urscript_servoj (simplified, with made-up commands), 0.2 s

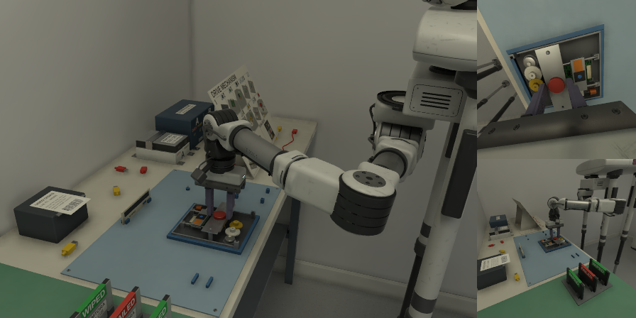R joints -93 92 84 119 85 94 55, 596 227 51, 1 0 -100, 99 13 1, 39. Torso joints 600. Base. Camera 192 977 584, 39 -82 -42, -90 -44 3
servoj([-1.6150, 1.6073, 1.4604, 2.0853, 1.4870, 1.6401, 0.9611])
rq_move(166)
set_torso([0.600])
set_base([0.000, 0.000, 0.0000])

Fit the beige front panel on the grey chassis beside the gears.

servoj([-1.5890, 1.6265, 1.4375, 2.0486, 1.4622, 1.6547, 0.9684])
